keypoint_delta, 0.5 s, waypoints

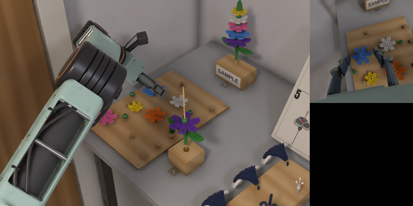R -59 886 1075, 43 82 38, 66 0 -75, 75. Base. Camera 919, -4 66 75, 100 6 0

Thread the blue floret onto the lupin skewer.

R500500500513500485487500515 B500500500
